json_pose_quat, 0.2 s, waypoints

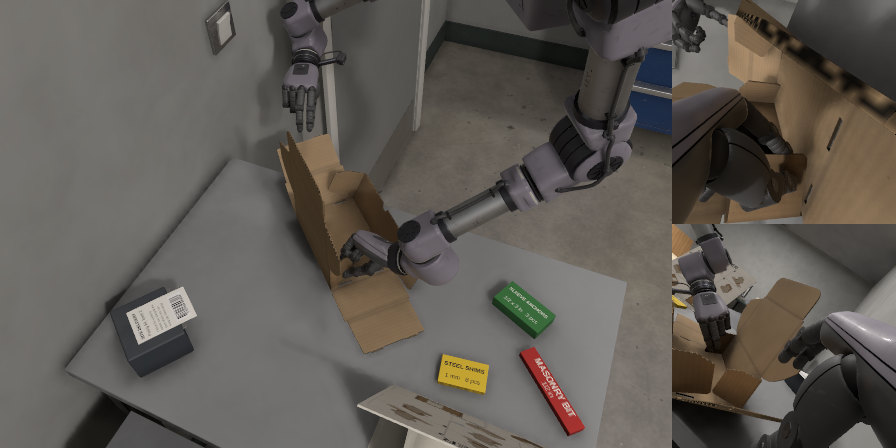R 322 -285 134, 19 59 -79, 23 76 61, 81, tips 15 0 124, 25 93 125, 5 99 125, -11 40 66, -27 37 60. L 310 49 23, 71 -1 -70, -11 99 -13, 0, tips 11 -39 124, 21 -54 126, 5 -50 124, -12 -44 56, -28 -41 51. Base. Camera 424 706 1012, -9 -62 -78, -98 21 -5
{"right": {"position": [0.322, -0.285, 0.134], "rotation": [0.052, 0.140, 0.935, 0.321], "gripper": 0.081, "thumb": [0.015, 0.000, 0.124], "index": [0.025, 0.093, 0.125], "middle": [0.005, 0.099, 0.125], "ring": [-0.011, 0.040, 0.066], "little": [-0.027, 0.037, 0.060]}, "left": {"position": [0.310, 0.049, 0.023], "rotation": [0.383, -0.074, 0.920, -0.039], "gripper": 0.000, "thumb": [0.011, -0.039, 0.124], "index": [0.021, -0.054, 0.126], "middle": [0.005, -0.050, 0.124], "ring": [-0.012, -0.044, 0.056], "little": [-0.028, -0.041, 0.051]}, "base": [0.000, 0.000, 0.000]}

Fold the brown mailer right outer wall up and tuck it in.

{"right": {"position": [0.321, -0.293, 0.127], "rotation": [0.053, 0.142, 0.936, 0.319], "gripper": 0.063, "thumb": [0.015, 0.011, 0.124], "index": [0.024, 0.083, 0.125], "middle": [0.005, 0.088, 0.125], "little": [-0.027, 0.038, 0.060]}, "left": {"position": [0.304, 0.048, 0.008], "rotation": [0.369, -0.067, 0.926, -0.044], "thumb": [0.021, -0.076, 0.104], "index": [0.019, -0.032, 0.115], "middle": [0.005, -0.034, 0.114], "ring": [-0.012, -0.043, 0.056], "little": [-0.027, -0.040, 0.051]}}
